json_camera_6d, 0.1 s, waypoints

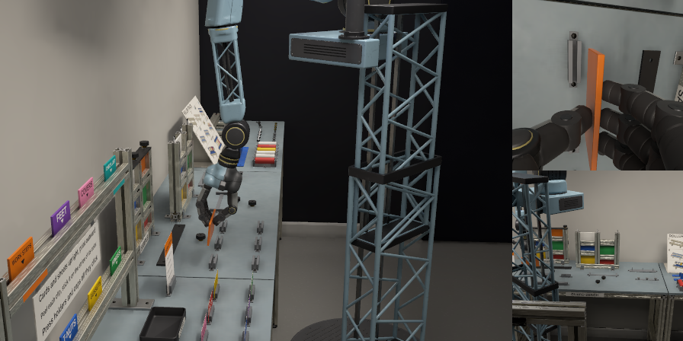R -135 144 1979, -28 92 29, -96 -28 -3, 2, tips 0 -16 176, 30 9 178, 0 9 177, -30 8 178. Base. Camera 1621, 1 -96 -28
{"arm": {"position": [-0.135, 0.144, 1.979], "rotation": [-0.049, 0.283, -0.958, -0.960, -0.277, -0.033], "gripper": 0.002, "thumb": [0.000, -0.016, 0.176], "index": [0.030, 0.009, 0.178], "middle": [0.000, 0.009, 0.177], "ring": [-0.030, 0.008, 0.178]}, "base": [0.000, 0.000, 0.000]}

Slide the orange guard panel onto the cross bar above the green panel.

{"arm": {"position": [-0.144, 0.103, 2.027], "rotation": [-0.059, 0.282, -0.958, -0.961, -0.274, -0.021], "gripper": 0.000, "thumb": [0.000, -0.005, 0.171], "index": [0.030, 0.003, 0.176], "middle": [0.000, 0.005, 0.175], "ring": [-0.030, 0.002, 0.176]}, "base": [0.001, 0.000, 0.001]}
